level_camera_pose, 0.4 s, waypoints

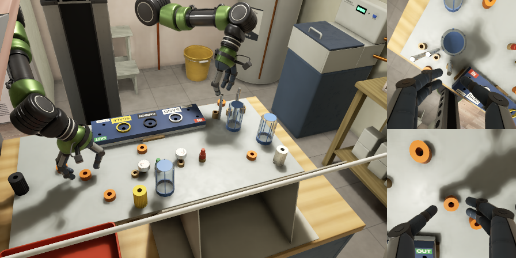R -283 672 575, 0 100 0, -89 0 -46, 53, tips 0 -36 145, 12 35 146, -12 35 146. L 129 570 867, 0 100 0, -60 0 -80, 33, tips 0 26 145, 12 -24 146, -12 -24 146. Base. Camera 722, 3 66 75, 100 -5 0
R429668394500600500411500454053t500500500i500500500m500500500 L532642467500600500440500420033t500500500i500500500m500500500 B500500500

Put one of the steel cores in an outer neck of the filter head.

R429668394500600500411500454054t500499500i500501500m500501500 L532644467500600500442500418033
